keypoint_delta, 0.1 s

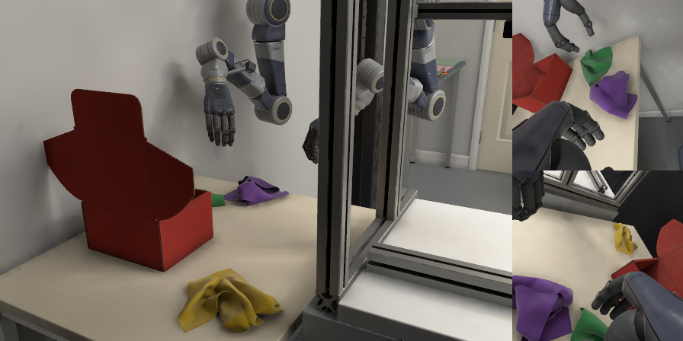R -89 385 1329, -1 100 5, 20 5 -98, 40, tips 15 20 124, 21 74 125, 4 75 125, -13 75 122, -28 77 109. L 166 426 1280, 1 100 1, 100 -1 8, 36, tips 15 -21 124, 21 -72 125, 4 -72 125, -12 -73 122, -28 -75 110. Base. Camera 549, -1 34 94, 100 3 0

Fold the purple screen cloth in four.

R500502500499500504502501495t500499500i500499500m500500500r500501500l500500500 L500500501496501499505500499t500500500i500500500m500499500r500499500l500500500 B500500500
